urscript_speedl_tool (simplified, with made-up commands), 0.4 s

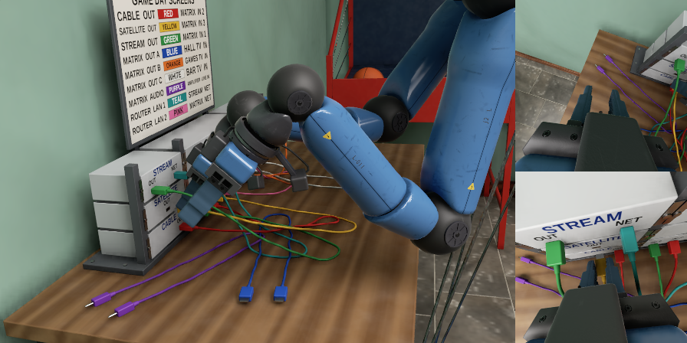R -154 349 931, -57 80 18, 31 0 95, 19. L -107 271 693, -67 73 9, 14 0 99, 32. Base. Camera 446, -2 30 95, 100 6 0

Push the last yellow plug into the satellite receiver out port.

right: speedl(in_tool([0.027, -0.008, 0.020, 0.01, -0.03, 0.01]), a=5)
right: rq_move(255)
left: speedl(in_tool([0.000, 0.000, 0.000, 0.00, 0.00, 0.00]), a=5)
left: rq_move(169)
set_base([0.000, 0.000, 0.000])
